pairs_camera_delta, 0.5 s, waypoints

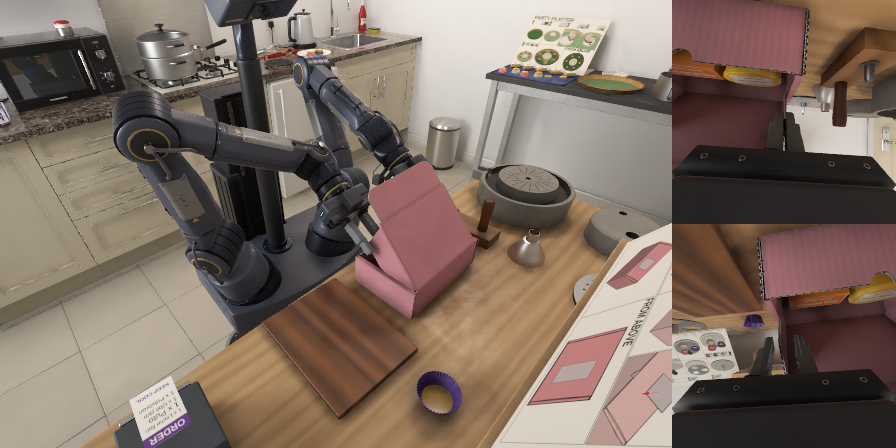R 76 40 718, 58 79 -20, 75 -43 50, 26. L 230 -45 827, 60 78 -19, 72 -42 56, 2. Base. Camera 586, -3 -80 -60

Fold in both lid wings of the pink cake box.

R: position x=-30 y=-32 z=+8 rotation rx=+21.1 ry=-1.3 rz=+0.0 | L: position x=+0 y=+0 z=+0 rotation rx=+0.4 ry=-0.4 rz=+0.4 grip=-2 | base forward=+1 left=+1 turn_left=+0.0
